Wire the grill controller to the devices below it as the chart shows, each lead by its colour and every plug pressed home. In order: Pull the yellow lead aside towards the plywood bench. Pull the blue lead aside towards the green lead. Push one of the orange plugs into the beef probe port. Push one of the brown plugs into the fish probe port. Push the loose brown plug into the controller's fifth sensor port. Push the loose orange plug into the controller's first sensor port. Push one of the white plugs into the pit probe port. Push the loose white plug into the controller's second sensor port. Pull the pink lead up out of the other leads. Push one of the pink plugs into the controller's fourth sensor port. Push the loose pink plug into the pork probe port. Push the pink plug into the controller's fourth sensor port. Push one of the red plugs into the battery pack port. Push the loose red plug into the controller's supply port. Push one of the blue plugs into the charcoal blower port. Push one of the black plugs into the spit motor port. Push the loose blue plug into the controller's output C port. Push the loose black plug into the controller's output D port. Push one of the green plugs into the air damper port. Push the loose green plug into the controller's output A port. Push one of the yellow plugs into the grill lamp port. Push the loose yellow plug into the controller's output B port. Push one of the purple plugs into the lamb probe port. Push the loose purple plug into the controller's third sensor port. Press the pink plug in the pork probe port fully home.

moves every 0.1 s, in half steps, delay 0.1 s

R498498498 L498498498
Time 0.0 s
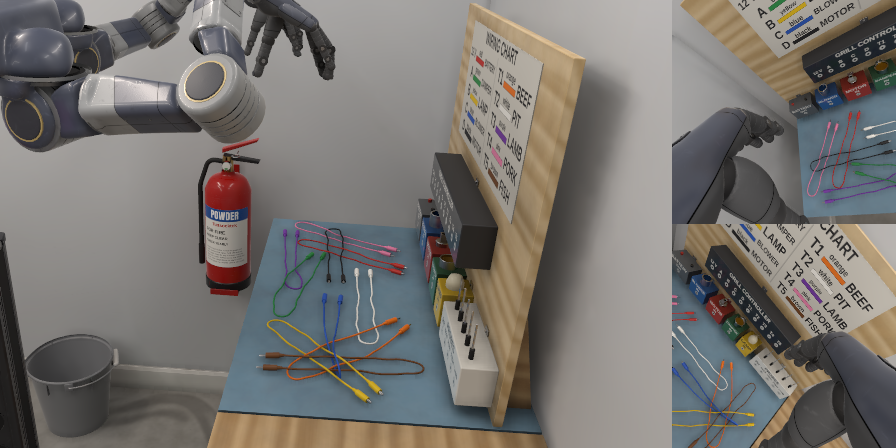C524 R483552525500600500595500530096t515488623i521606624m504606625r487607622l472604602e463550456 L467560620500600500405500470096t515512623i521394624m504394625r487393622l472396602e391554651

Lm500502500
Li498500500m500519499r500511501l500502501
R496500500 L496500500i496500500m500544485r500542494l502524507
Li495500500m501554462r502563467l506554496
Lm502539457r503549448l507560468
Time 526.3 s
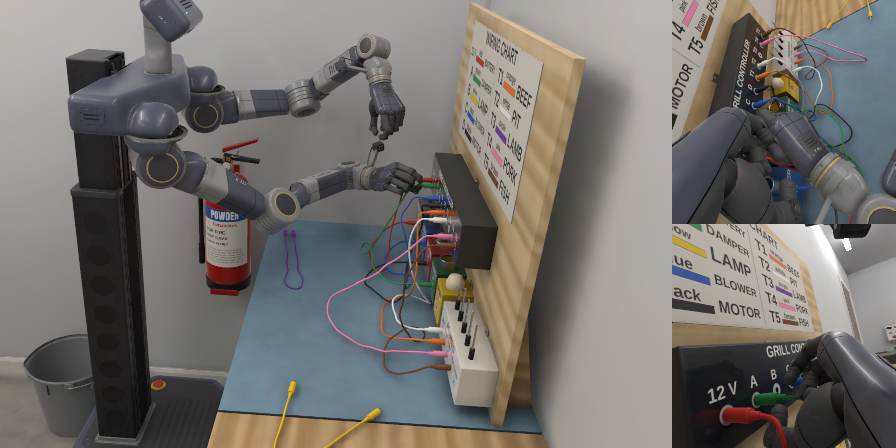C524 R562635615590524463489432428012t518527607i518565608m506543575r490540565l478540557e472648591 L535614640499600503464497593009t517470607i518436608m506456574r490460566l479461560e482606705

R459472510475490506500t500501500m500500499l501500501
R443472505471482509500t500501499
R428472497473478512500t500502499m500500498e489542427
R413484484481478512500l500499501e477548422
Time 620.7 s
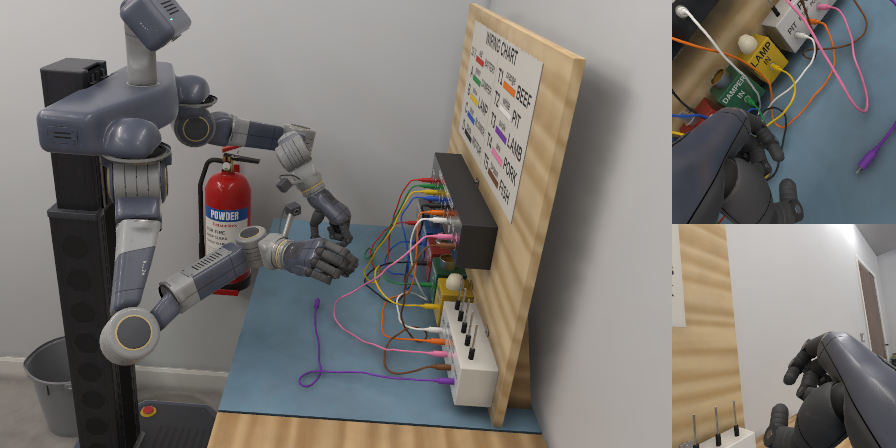C524 R518639505592532479508431428011t518528606i518565608m506543574r490540566l479539560e418665483 L505668583499600500406499534010t517471607i518435608m506457574r490460566l479461559e480629671

R504484410500510498500e472478477 L482548498500458498500e504538460
R505486426500508500500e479482484 L488538501500470498500
R503490446500506500500e487488489 L494530501500484500500
R501494472500504498500e496494496 L496518502500494500500
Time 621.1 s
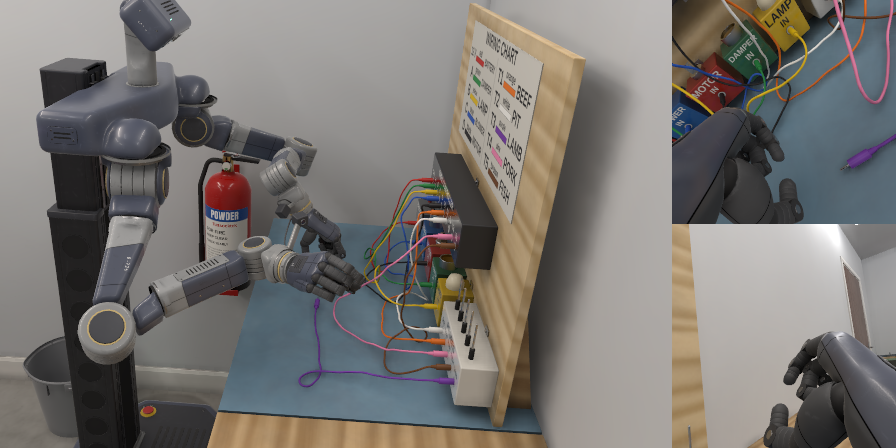C524 R520636486591532473503431428011t518528606i518565608m506543574r490540566l479539560e410660477 L502678583500600500400500508010t517471607i518435608m506457574r490460566l479461559e481637664

hold
hold
hold
hold
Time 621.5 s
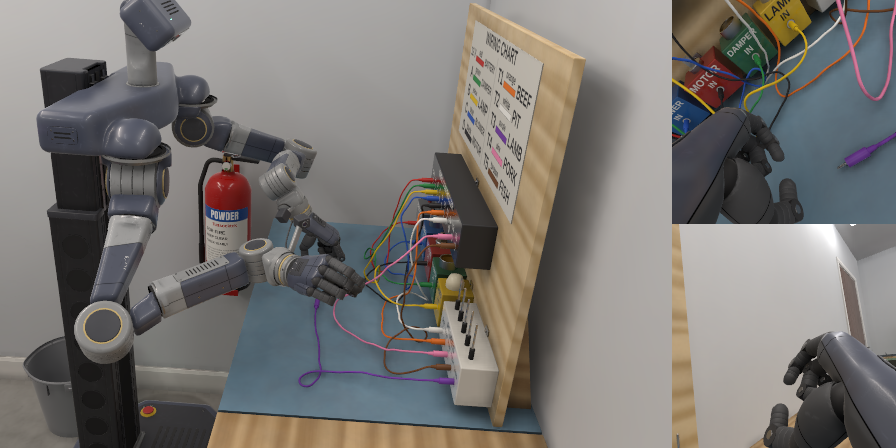C524 R520636484591531472501431428011t518528606i518565608m506543574r490540566l479539560e409659477 L502680583500600500400500507010t517471607i518435608m506457574r490460566l479461559e481638663

hold
R499498506
hold
hold
hold
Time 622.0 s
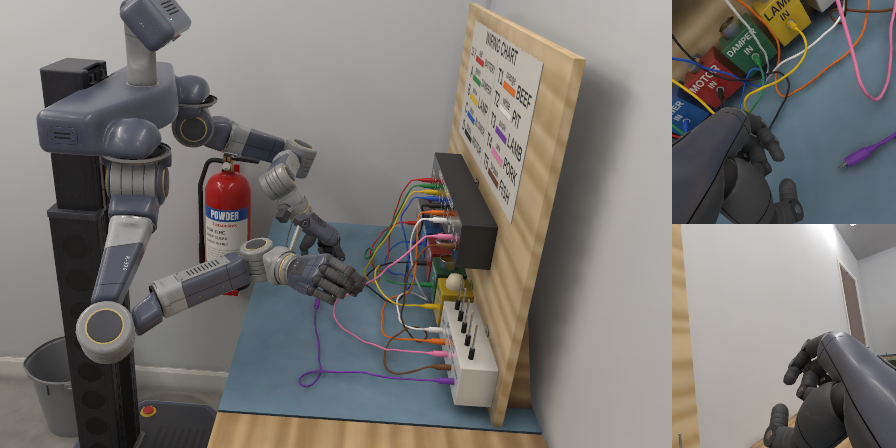C524 R520636484591531472501431428011t518528606i518565608m506543574r490540566l479539560e410659477 L502680583500600500400500507010t517471607i518435608m506457574r490460566l479461559e481638663

L497506484
L497514466
L495526449500502500500
L493538443
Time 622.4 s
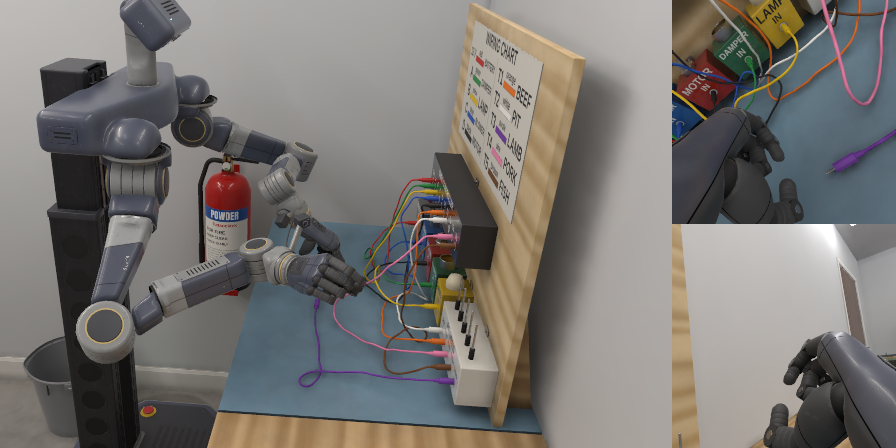C524 R520636484591531472501431428011t518528606i518565608m506543574r490540566l479539560e410659477 L502682578500600500400500507010t517471607i518435608m506457574r490460566l479461559e482639659

L494548453e502516458
L495552471e496518474
L497544488498502500500e493518491
L498534500e494514501
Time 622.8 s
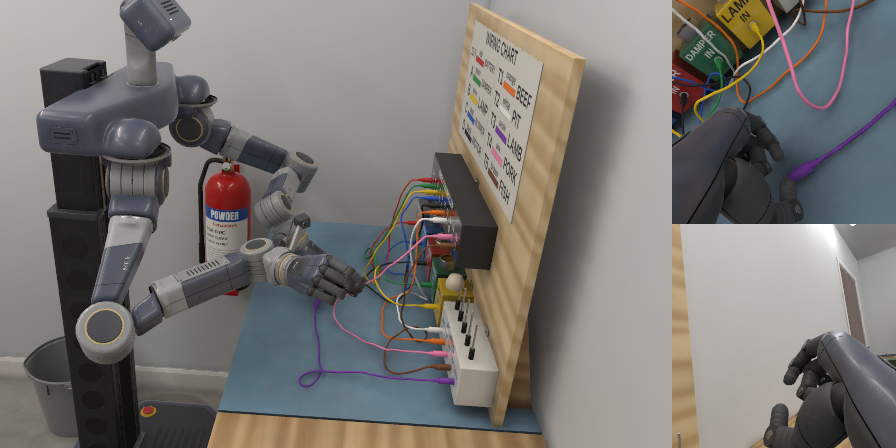C524 R520636484591531472501431428011t518528606i518565608m506543574r490540566l479539560e410659477 L501693569500600501400500508010t517471607i518435608m506457574r490460566l479461559e482643650

L500522504
L498512502
L498504500
hold
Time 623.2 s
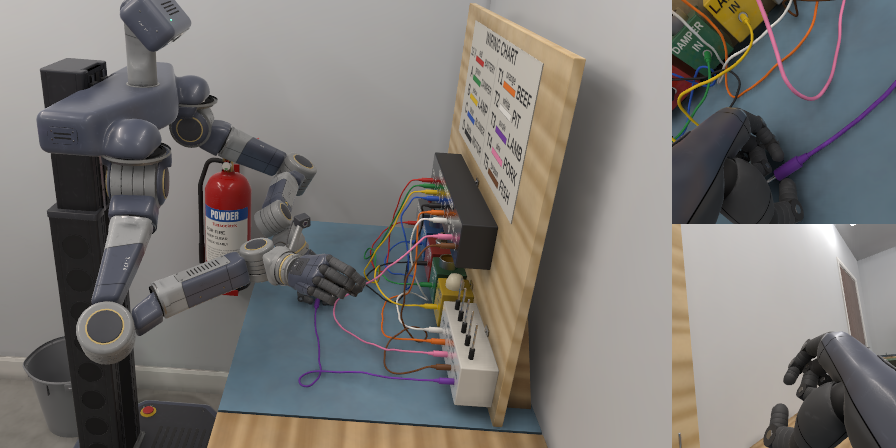C524 R520636484591531472501431428011t518528606i518565608m506543574r490540566l479539560e410660477 L501697569500600500400500509010t517471607i518435608m506457574r490460566l479461559e481645650

L498500502
Lt500496500i500504500
Lt500495500
Li500505501
Li501505501
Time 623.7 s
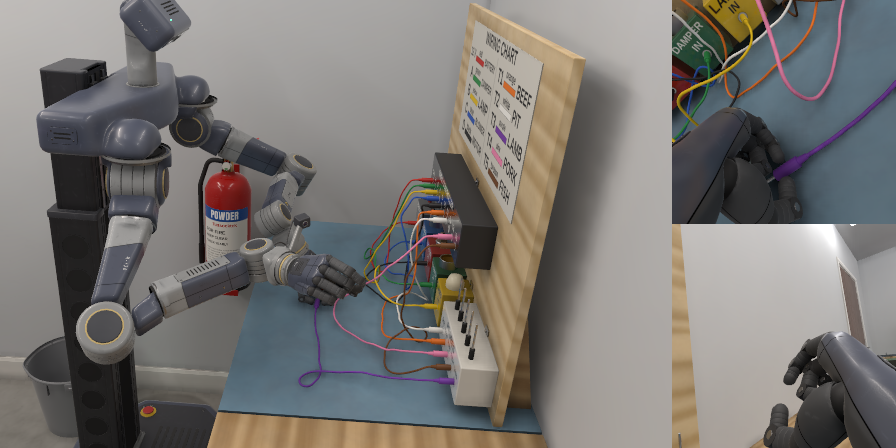C524 R520636484591531472501431428011t518528606i518565608m506543574r490540566l479539560e410660477 L501698568500600500400500509005t517468607i518438608m506457574r490460566l479461559e481645650

Li501505500
Lt500498500i500503500
Lt501496497i501505497m500500499r500500499l500500499
Lt501490493i502510493m500500497r500500497l500500497
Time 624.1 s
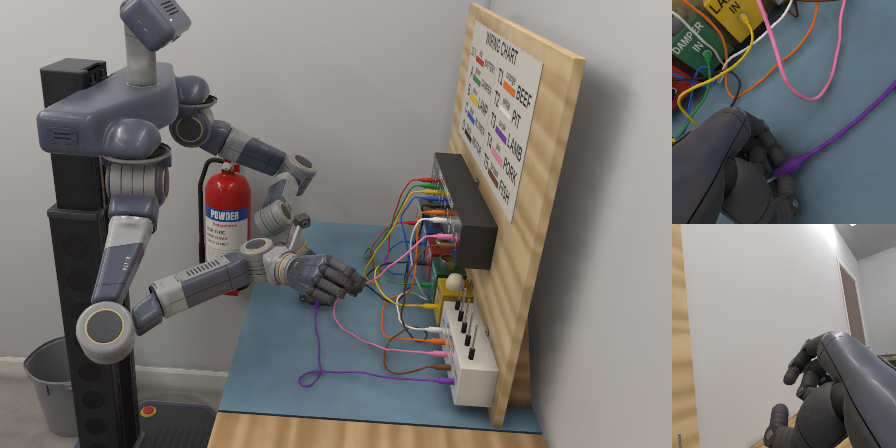C524 R520636484591531472501431428011t518528606i518565608m506543574r490540566l479539560e410660477 L501697569500600500400500509002t517466607i519442608m506457574r490460566l479461559e481645650

Lt502485490i503515490
Lt502486492i503513492m500500497r500500497l501500497
Lt502486492i503515492m500500497r500500497
Lt502486493m500500497l501499498
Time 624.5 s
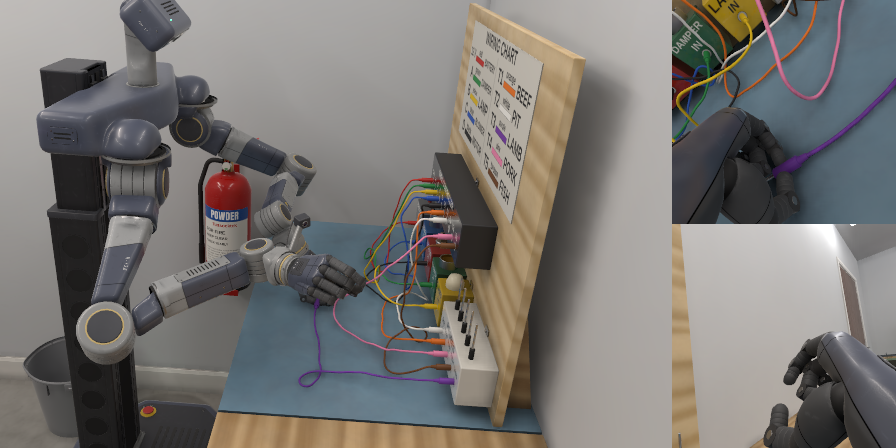C524 R520636484591531472501431428011t518528606i518565608m506543574r490540566l479539560e410660477 L501698569500600500400500509000t518464605i519443606m506457571r490460563l479460556e481645650

Lm500500497r500500497l500500498
Lm500500497l500500498
Lm500500497r500499497l500500498
hold
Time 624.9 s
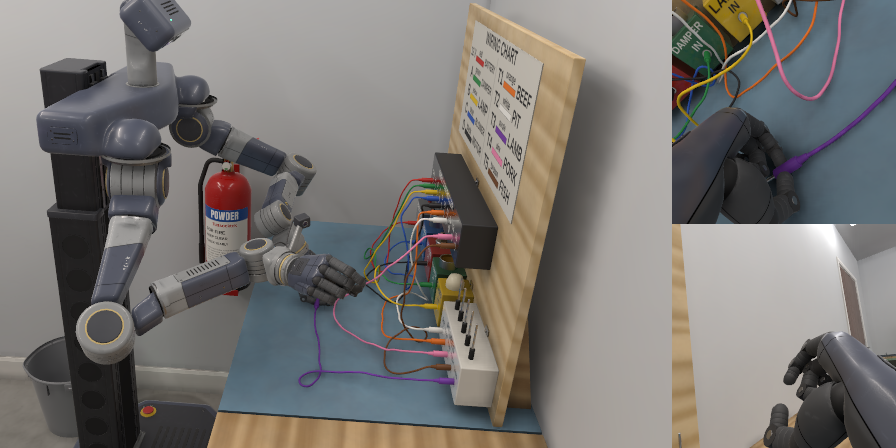C524 R520636484591531472501431428011t518528606i518565608m506543574r490540566l479539560e410660477 L501698569500600500400500509000t518464605i519444607m506457567r490460559l479460554e481645650

L500500504m500499498r500499498l500499498
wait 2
Lm500499498r499499499l500499499
hold
L498494502
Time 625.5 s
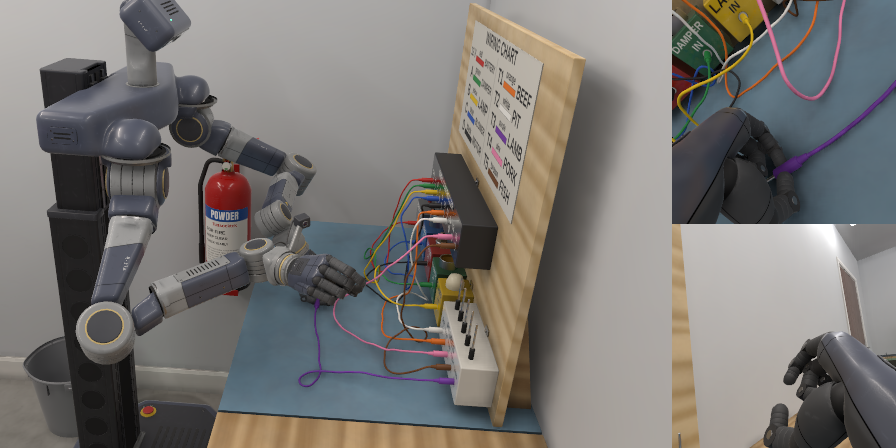C524 R520636484591531472501431428011t518528606i518565608m506543574r490540566l479539560e410660477 L501698569500600500400500509000t518464605i519444607m506455564r490459557l478459551e481645650

L498480502r500498499
L502466502500502500500
L506456503500506500500
L512448505500516500500e510468517
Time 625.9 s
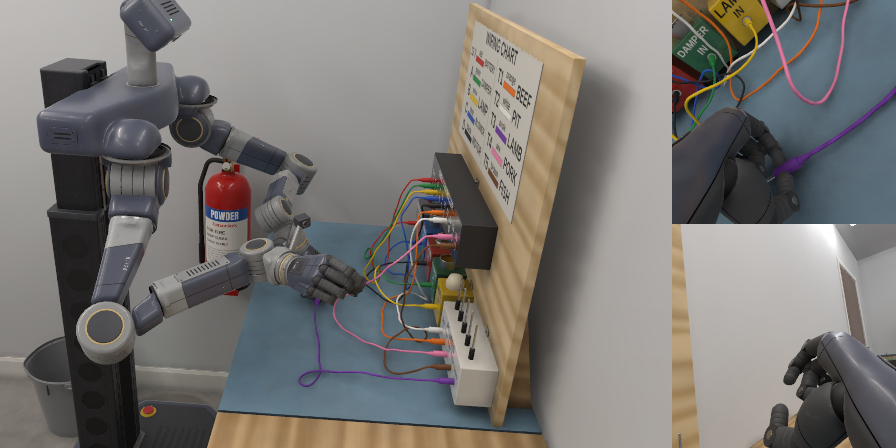C524 R520636484591531472501431428011t518528606i518565608m506543574r490540566l479539560e410660477 L501694569500600500400500509000t518464605i519444607m506455562r490457555l478458550e482644650

L518442506500526500500e512460527
L526440506500532502500e509458535
L531440507500534502500
R497500514500498502500 L538440506500536500500
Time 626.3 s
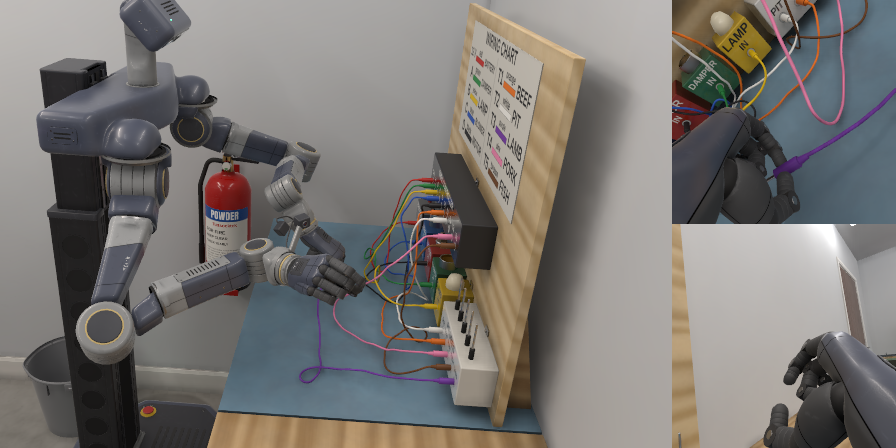C524 R520636484591531472501431428011t518528606i518565608m506543574r490540566l479539560e410660477 L506682570499600501403499526000t518464605i519444607m506455562r490457555l478458550e484636655

R493504533500492502500 L542444506500538500500
R493506558500490502500 L545450508500538502500
R491510579500490502500e525516514 L548454506500538502500
R491514600500490502500e538520522 L548458504500538500500
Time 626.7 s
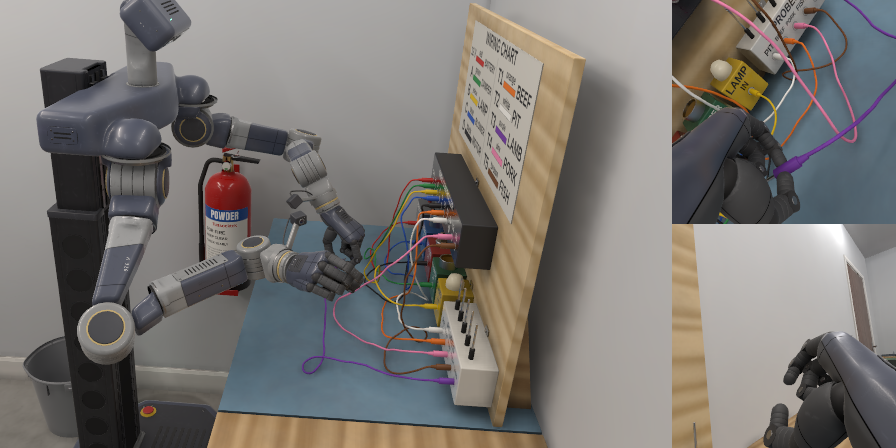C524 R520637491591532476505431428011t518528606i518565608m506543574r490540566l479539560e411661478 L515670570498600501415498552000t518464605i519444607m506455562r490457555l478458550e484629662

R490514608500490502500e547528533 L546462504498538500500
R487516613500492502500e552534543 L542466502498536500500
R487516613500492502500e556534549 L538472498500536500500
R489516614500492502500e555534555 L533476493502538500500
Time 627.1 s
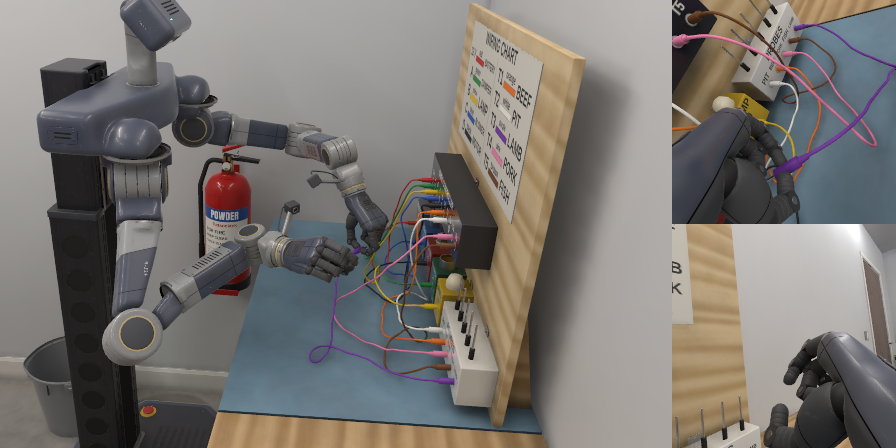C524 R517641517592534483512431428011t518528606i518565608m506543574r490540566l479539560e423668488 L527661571498600502435497576000t518464605i519444607m506455562r490457555l478458550e485624662

R490516612500492500500e552532565 L525480492500536500500
R490516612500492500500e548530569 L517486492500532500500
R488516611500490502500e545526573 L509490491500526498500
R488516607500490502500e542518568 L503492486500520498500
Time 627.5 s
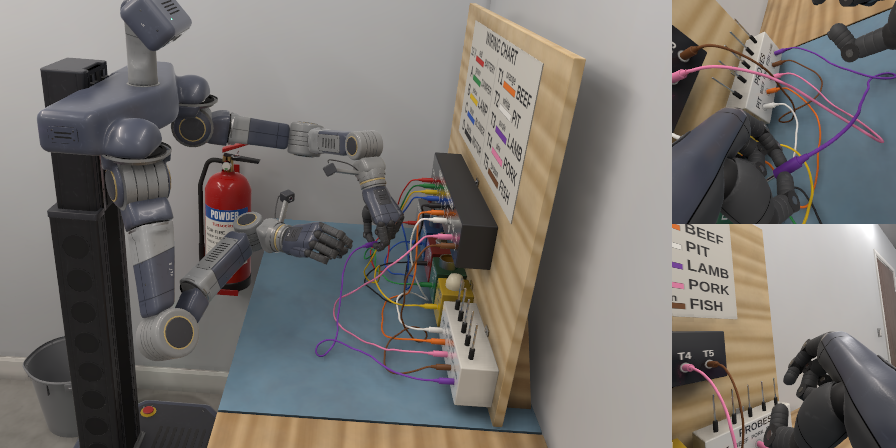C524 R516644539593535488516431429011t518528606i518565608m506543574r490540566l479539560e432674499 L532658569498600503454496589000t518464605i519444607m506455562r490457555l478458550e487623658

R489514595500490502500e537510560 L499496484500514500500
R491510575500490502500e528504543 L495498487
R493506554500488502500 L497498494500502500500
R497502534500490500500
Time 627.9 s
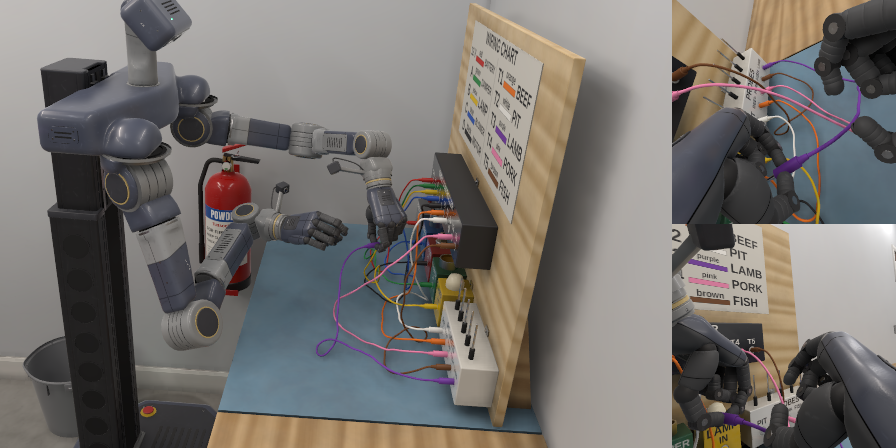C524 R514647560593536494522432431011t518528606i518565608m506543574r490540566l479539560e440677512 L532657566499600503464497593000t518464605i519444607m506455562r490457555l478458550e488623654

R497502514
R498500504
hold
hold
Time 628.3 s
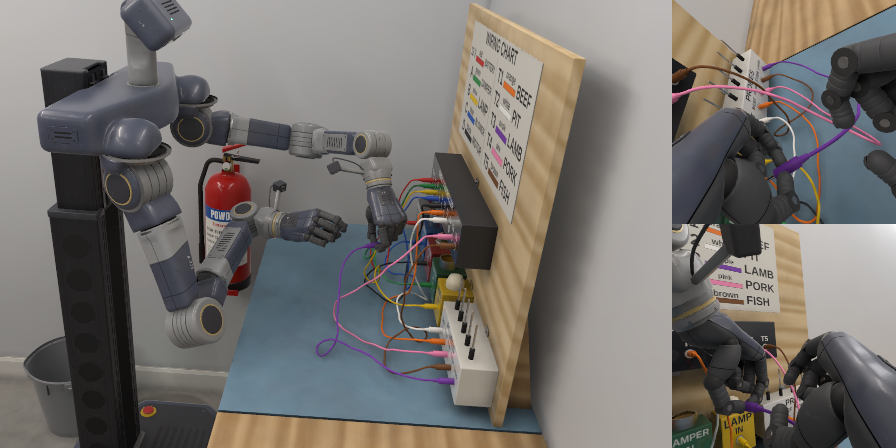C524 R514648564593537498525432432011t518528606i518565608m506543574r490540566l479539560e440677514 L532657566499600503465497594000t518464605i519444607m506455562r490457555l478458550e488623654

hold
Li503515490
R498498498
hold
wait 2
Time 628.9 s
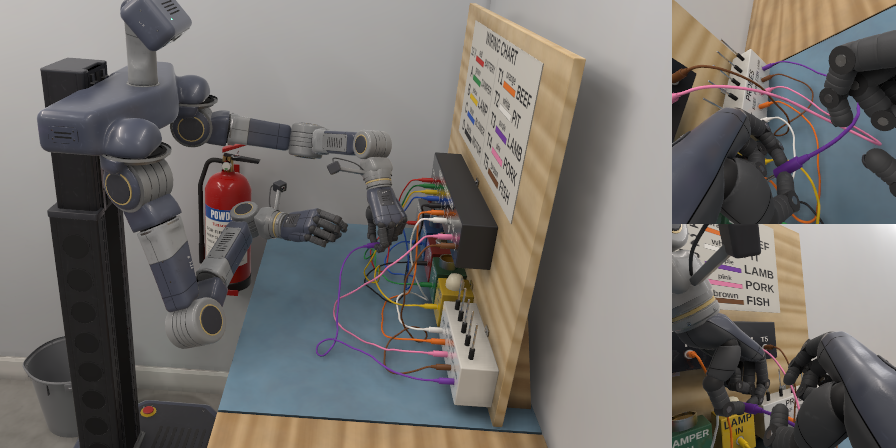C524 R514648564593537498525432432011t518528606i518565608m506543574r490540566l479539560e440677513 L532657566499600503465497594000t518464605i519444607m506455562r490457555l478458550e488623654

R506506499502500498500
R518512498505498494500
R530518497509496491500
R536520497511494489500e503494486
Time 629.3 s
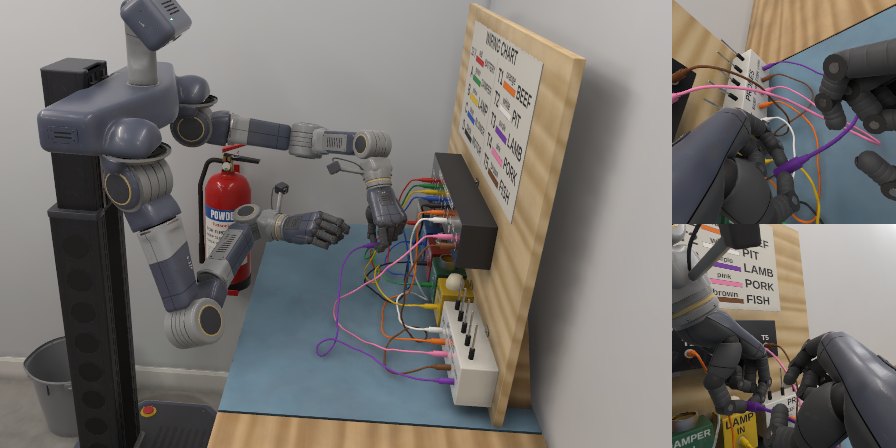C524 R517650564594534500524433430011t518528606i518565608m506543574r490540566l479539560e439677512 L532657566499600503465497594000t518464605i519444607m506455562r490457555l478458550e488623654

R536520497509494491500e509492489
R534518497507496495500e509494493
R526516496
R516510496
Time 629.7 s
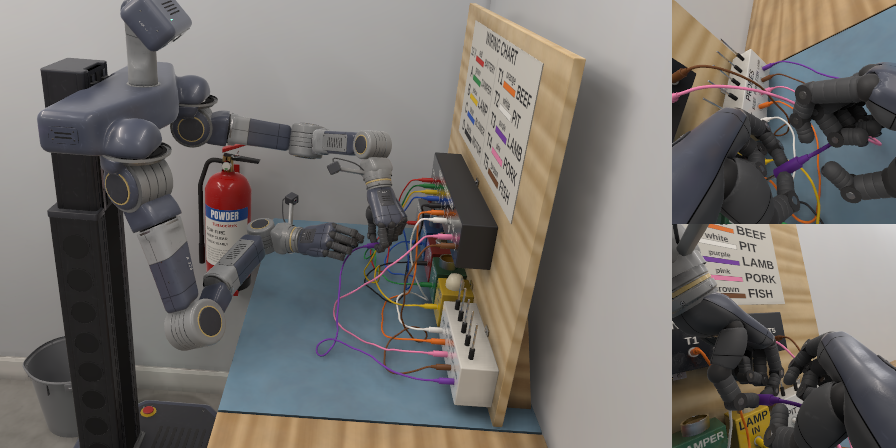C524 R525654563596529505523436427011t518528606i518565608m506543574r490540566l479539560e441676510 L533657566499600503465497594000t518464605i519444607m506455562r490457555l478458550e488623654

R508504497
hold
hold
Rt500504500i500495500
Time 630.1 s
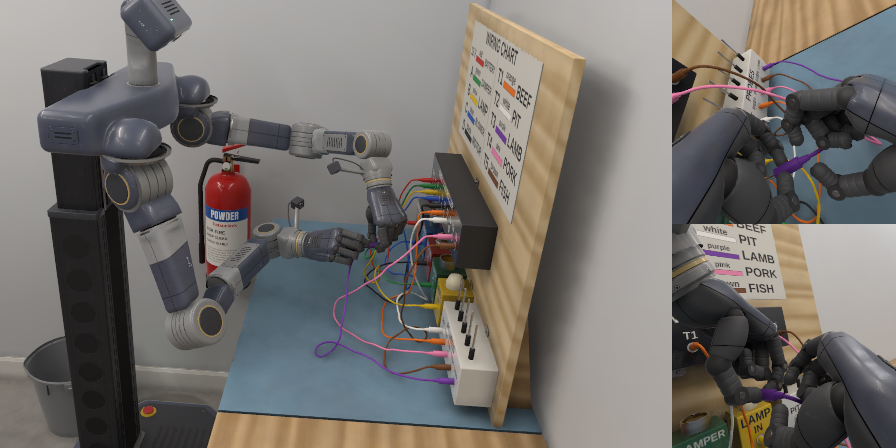C524 R527655563596529505523436427011t518528606i518565608m506543574r490540566l479539560e441676510 L533657566499600503465497593000t518464605i519444607m506455562r490457555l478458550e488623654

Rt500505500
Ri500494500
Ri501494500
Rt500502500i501494500
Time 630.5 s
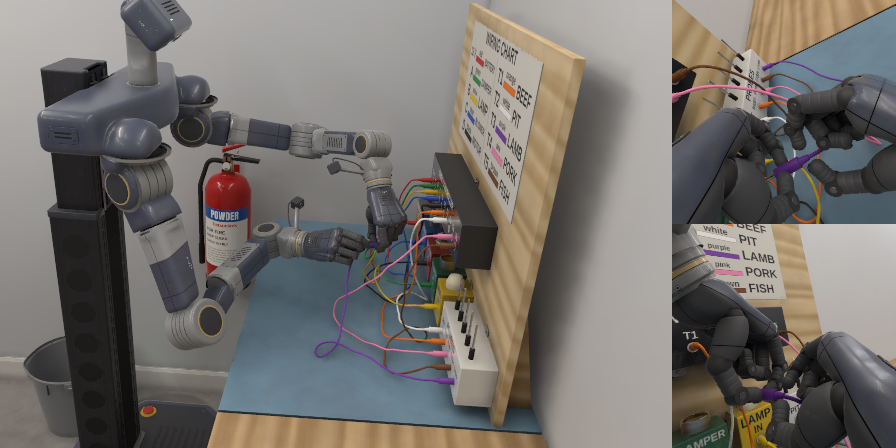C524 R527655563596529505523436427004t518533606i518560608m506543573r490540566l479539560e441676510 L533657566499600503465497594000t518464605i519444607m506455562r490457555l478458550e488623654

Rt500502500i501494499
Rt500503500i501494499
Rt500503500i501495499
Rt500499500i500499500
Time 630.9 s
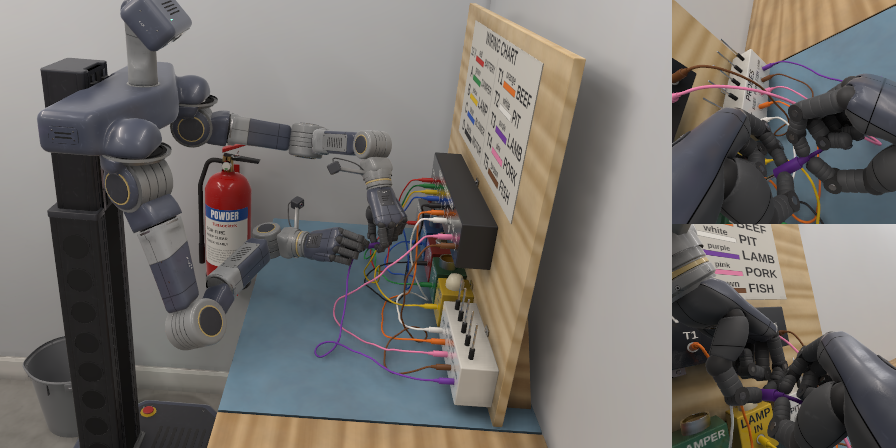C524 R527655563596529505523436427000t518535607i519553608m506543573r490540566l479539560e441676510 L533657566499600503465497593000t518464605i519444607m506455562r490457555l478458550e488623654

Rt501506497i501493496m500501499r500500498l500500499
Rt501513493i502488492m500500497r500500497l500500497
Rt502517490i503484488r500500497
Rt502517490i503483488m500500497r500500497l501500497 Lt502490495i502512492
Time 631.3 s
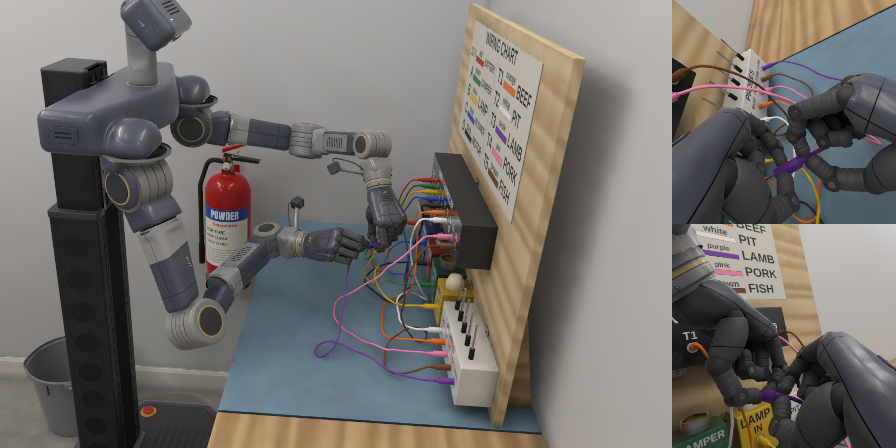C524 R527655563596529505523436427000t517536606i519553608m506543572r490540564l479539557e441676510 L532657566499600503465497593000t518464605i519444607m506455562r490457555l478458550e488623654

Rm500500497r500500497 Lt500496499i500504498
Rm500500497r500500497l501501498 Lt500501500i501499500
Rm500500497r500500497l500501498 Lt500502500i500498500
Rt503518489m500500497l500500498 Lt500503500i500497500
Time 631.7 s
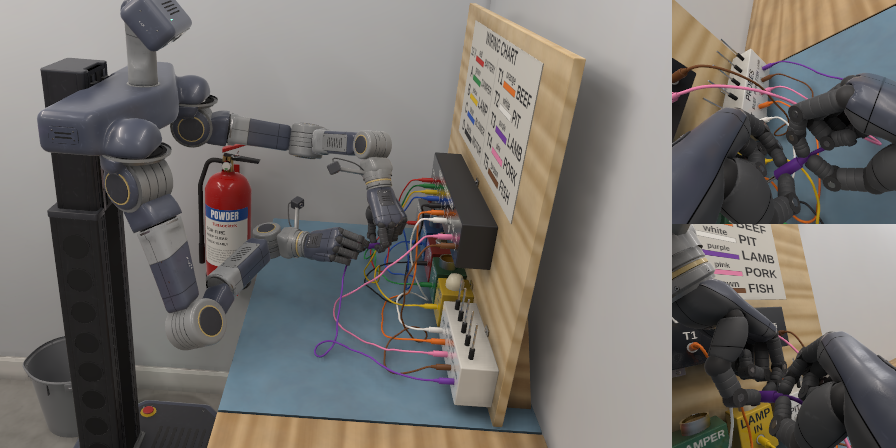C524 R527655563596529505523436427000t517536606i519552609m506544568r490540561l479540555e441676510 L533657566499600503465497594002t518466606i519443608m506455562r490457555l478458550e488623654

Rm500500497r500501497l500500498 Lt500504500i500496499
Lt500505500i500494500m500501505r500502504l500502504
Ri504483487m500500497l500501498 Li499495500m500502507r500501503l500501503
Lt500501500m500501508r500502506l501502505
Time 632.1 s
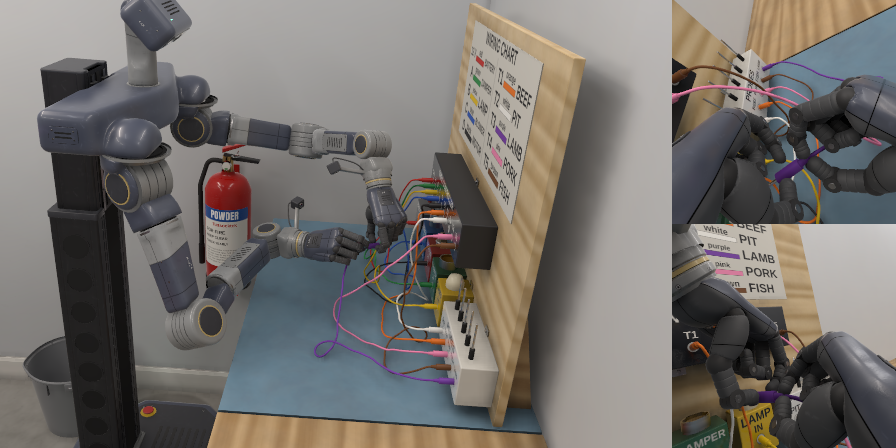C524 R527655563596529505523436427000t517536606i519552609m506544565r490541558l479540552e441676510 L532657566499600503465497594010t518471606i519437607m506456565r490458558l478459553e488623654

Rm500501498r499501499l500501499 Lt500499500m500500506l501501503
L498496502m500500505r500500502
L497478508m500500503r500500502l500500502
Rr500502499 L499458516r500500502
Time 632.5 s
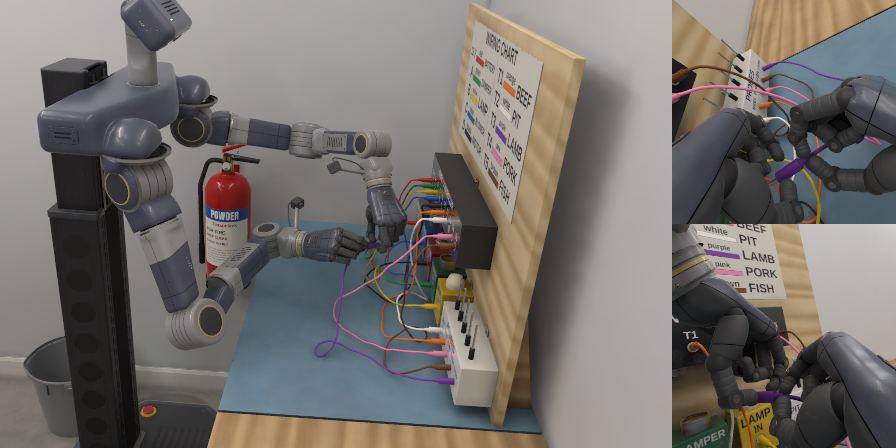C524 R527655563596529505523436427000t517536606i519552609m506545563r490541557l478541551e441676510 L532656566499600503465496594010t518471606i518435607m506457573r490459562l479461556e488623654

R501488494500504500500 L499444532l500500502
R505476488498508498500 L499436550r500500502e495470532
R512460481498512498500 L502434566r500500502l501500502e492466539
R521448472498516500500 L503436579e488474545
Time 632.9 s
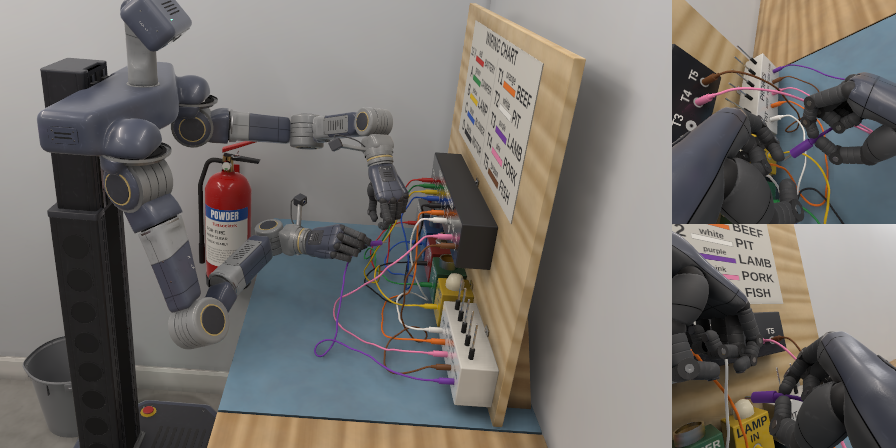C524 R528652560596528501520435426000t517536606i519552609m506545563r490543556l478542551e442675511 L533644574499600503465497594010t518471606i518435608m506457574r490459565l478461558e487618658

R535440467498524498500 L500440582r500501501e486478545
R547442468496532498500 L500444584e484478545
R559452475496534498500e542476520 L502448587e482478543
R566468484496534498500e572456545 L502450591e480480540
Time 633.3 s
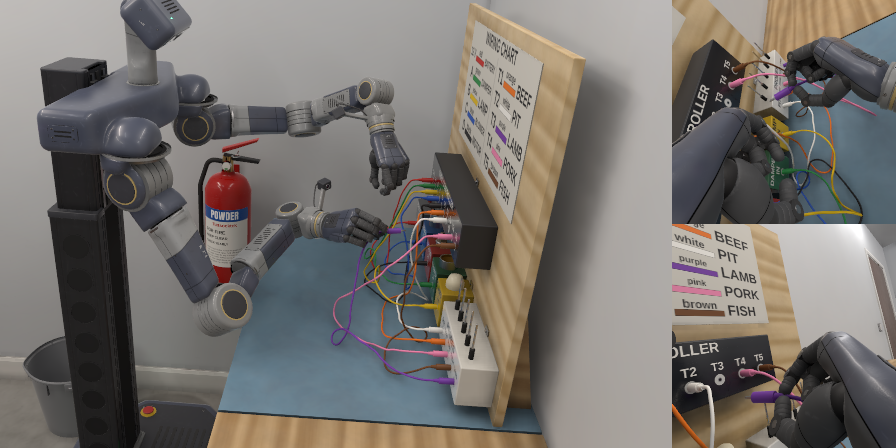C524 R538639553595527482504434425000t517536606i519552609m506545563r490543556l478542551e453669515 L534631593499600503465497593010t518471606i518435608m506457574r490460566l479461560e484612669

R563482494496530498500e574448543 L500450590e480480538
R558488497498524498500 L502454589e481482532
R547494496 L500456582e483480527
R532496497 L499460576e484482523
